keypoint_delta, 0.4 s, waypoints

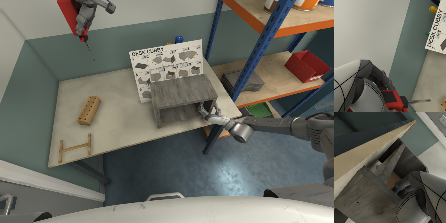R 218 675 506, -21 -14 97, -98 0 -21, 46, tips 13 20 134, 25 82 136, 7 82 135, -11 82 131. L -289 279 529, -56 83 -4, 1 -5 -100, 36, tips 14 -24 134, 24 -77 136, 7 -76 135, -10 -74 131. Base. Head -5 56. Camera 1573, 0 83 56, 100 0 0

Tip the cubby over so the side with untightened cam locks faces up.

R500500500495500499507500502t501504500i500496500m500496500r500497500 L501499500499501515499499484t516449476i498531488m500513496r500509498 B500500500
